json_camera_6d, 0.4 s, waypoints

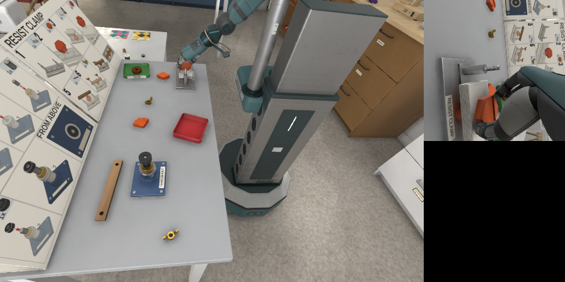R -116 -329 896, -40 21 89, -80 40 -45, 28, tips 15 16 124, 15 74 125, 6 45 63. Base. Camera 539, 11 -65 -75
{"arm": {"position": [-0.116, -0.329, 0.896], "rotation": [0.447, 0.895, -0.003, -0.798, 0.397, -0.454], "gripper": 0.028, "thumb": [0.015, 0.016, 0.124], "index": [0.015, 0.074, 0.125], "middle": [0.006, 0.045, 0.063]}, "base": [0.000, 0.000, 0.000]}

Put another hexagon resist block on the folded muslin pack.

{"arm": {"position": [-0.116, -0.328, 0.897], "rotation": [0.437, 0.899, 0.000, -0.802, 0.390, -0.452], "gripper": 0.021, "thumb": [0.015, 0.019, 0.124], "index": [0.015, 0.071, 0.125], "middle": [0.006, 0.045, 0.063]}, "base": [0.000, 0.000, 0.000]}
